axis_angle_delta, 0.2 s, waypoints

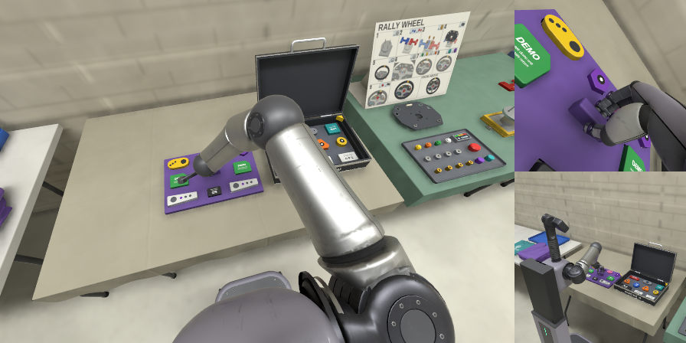R 554 56 34, 0 -1 -100, 100 1 0, 11, tips 13 28 104, 17 51 105, 4 52 105, -11 52 103. Base. Head -14 57. Camera 120 -18 663, 52 -13 -84, -25 -97 0

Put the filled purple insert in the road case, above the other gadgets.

position: 0.1 0.0 2.6; rotation: 0.23 -0.72 -0.66 0.2; gripper: 0.0; thumb: 0.2 1.9 -0.8; index: -0.1 -1.2 -0.4; middle: 0.0 -0.7 -0.3; ring: 0.0 -0.4 -0.1
base: 0.0 0.0 0.0
